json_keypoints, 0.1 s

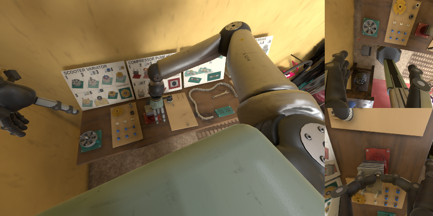R 492 -135 132, 13 3 -99, -99 2 -13, 7, tips 0 -14 129, 23 97 134, 0 11 129, -23 97 134. L 415 250 421, 0 0 -100, 0 -100 0, 126, tips 0 76 145, 23 -74 147, 0 -74 147, -23 -74 147. Base. Head -23 57. Camera 120 -26 739, 50 -21 -84, -39 -92 0
{"right": {"points": [476.4, -138.2, 250.6, 505.2, -135.4, 133.4, 478.3, -134.8, 129.9], "thumb": [0.0, -14.3, 129.0], "index": [23.0, 97.0, 133.7], "middle": [0.0, 10.5, 129.4], "ring": [-23.0, 97.1, 133.6]}, "left": {"points": [415.2, 250.4, 541.4, 414.7, 177.2, 421.6, 414.8, 323.3, 421.3], "thumb": [0.0, 75.7, 144.9], "index": [23.0, -74.0, 146.6], "middle": [0.0, -74.0, 146.6], "ring": [-23.0, -74.0, 146.6]}, "base": [0.0, 0.0, 0.000], "head": [-0.399, 0.992]}

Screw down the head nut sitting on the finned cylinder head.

{"right": {"points": [476.1, -138.0, 249.7, 500.8, -139.1, 131.9, 483.4, -129.4, 129.8], "thumb": [0.0, -8.3, 125.8], "index": [23.0, 90.0, 138.7], "middle": [0.0, 2.7, 126.6], "ring": [-23.0, 91.1, 138.6]}, "left": {"points": [415.4, 250.3, 541.4, 414.7, 177.0, 421.6, 414.8, 323.1, 421.3]}, "base": [0.0, -0.1, 0.000]}
